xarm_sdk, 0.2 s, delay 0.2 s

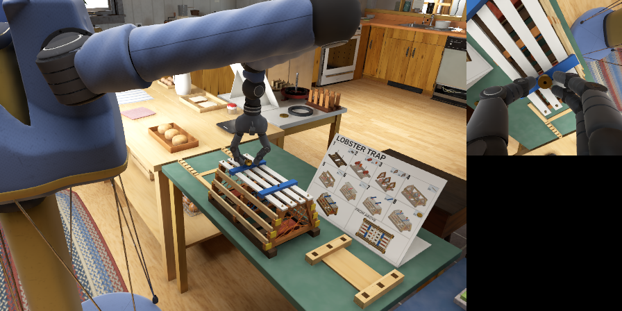R 599 -97 982, -2 2 -100, -89 45 3, 30, tips 0 -27 177, 15 25 178, -15 25 178. Camera 96 -1127 1575, 35 82 -45, 92 -39 1
arm.set_servo_cartesian([599.4, -97.3, 982.1, 178.6, 0.3, -117.0])
arm.set_gripper_position(166)
arm.move_thumb(0.0, -27.0, 176.7)
arm.move_index(15.2, 25.0, 177.7)
arm.move_middle(-15.2, 25.3, 177.9)

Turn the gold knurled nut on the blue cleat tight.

arm.set_servo_cartesian([599.7, -95.5, 983.3, 179.0, 0.2, -72.4])
arm.move_thumb(0.0, -27.1, 176.7)
arm.move_index(15.2, 24.8, 177.6)
arm.move_middle(-15.2, 25.4, 177.9)
